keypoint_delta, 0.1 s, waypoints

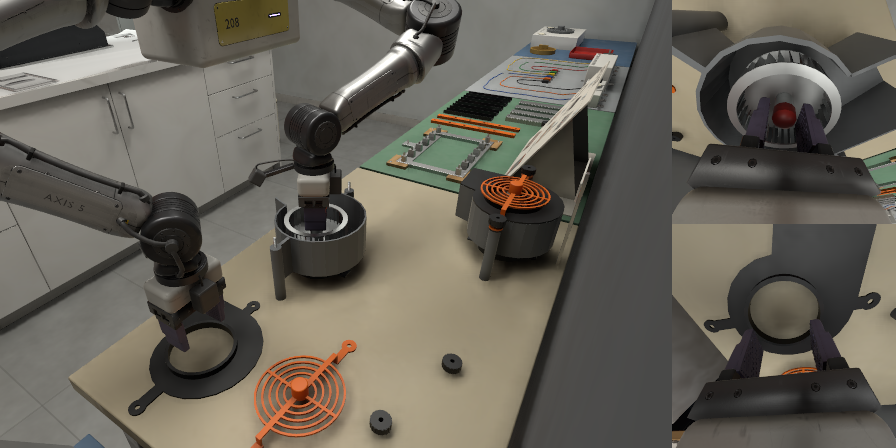R -215 473 458, -1 100 0, 54 1 84, 60. L -42 426 681, 0 100 0, 1 0 100, 34. Base. Camera 535, -1 54 84, 100 1 0

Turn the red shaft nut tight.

R500500499500501503500499502 L500500500485500498515500502 B500500500
